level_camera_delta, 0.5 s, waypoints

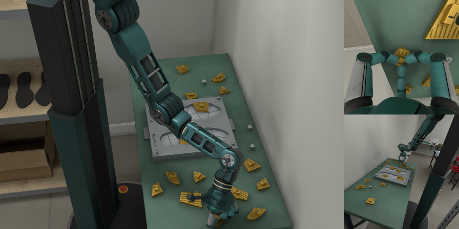R 149 1329 862, 0 100 0, 48 0 88, 16, tips 0 -16 135, 14 8 136, -14 8 136. Base. Camera 1339, 0 70 71, 100 0 0

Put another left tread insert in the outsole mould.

R500482500500500500485t500519486i476486477m525486477 B500500500
